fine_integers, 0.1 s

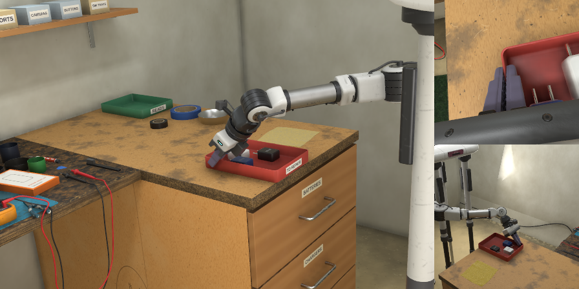R -3 760 28, -1 65 -76, 100 3 1, 3. Camera -1055 -149 561, 72 61 -33, 63 -78 -8
-319,76050,2821,-17740,-18420,-6702,254

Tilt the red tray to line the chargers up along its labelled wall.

-309,75741,4799,-16915,-17621,-7753,0
